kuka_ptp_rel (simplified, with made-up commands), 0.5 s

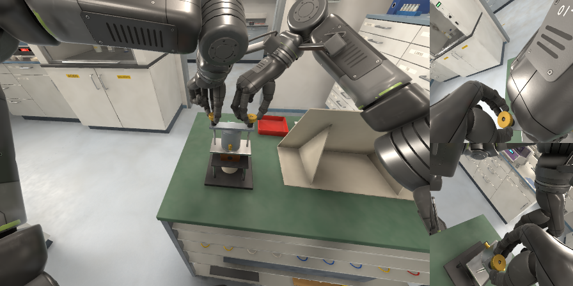R joints 103 1 -63 48 116 -104 -64, 489 51 238, -2 1 -100, -56 83 2, 25, tips 15 24 125, 24 63 126, 7 66 125, -10 40 66, -21 39 59. L joints 147 27 -119 105 98 -87 104, 473 150 238, -1 -2 -100, -79 -61 2, 23, tips 15 -25 125, 24 -63 126, 6 -64 125, -10 -40 66, -21 -40 59. Torso joints 248. Base. Head 18 37. Camera 117 28 464, 71 24 -66, 30 -95 -2

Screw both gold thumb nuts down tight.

R: PTP_REL {A1 -1.21, A2 5.18, A3 -0.39, A4 10.35, A5 -2.87, A6 8.62, A7 15.33}
R: GRIP(6.9)
R: SET_thumb({thumb_x 1.1, thumb_y 13.7, thumb_z -3.2})
R: SET_index({index_x -1.4, index_y -1.3, index_z -1.1})
R: SET_middle({middle_x -1.0, middle_y -9.1, middle_z -2.1})
R: SET_ring({ring_x 0.0, ring_y 0.5, ring_z -4.4})
R: SET_little({little_x 0.8, little_y 0.0, little_z -3.2})
L: PTP_REL {A1 -0.86, A2 5.27, A3 2.13, A4 3.61, A5 -4.00, A6 5.55, A7 -12.22}
L: GRIP(6.6)
L: SET_thumb({thumb_x 1.1, thumb_y -7.4, thumb_z -2.1})
L: SET_index({index_x -1.0, index_y 4.0, index_z -1.6})
L: SET_middle({middle_x 0.0, middle_y 2.9, middle_z -1.4})
L: SET_ring({ring_x 0.1, ring_y -0.1, ring_z -5.1})
L: SET_little({little_x 0.6, little_y -1.0, little_z -4.3})
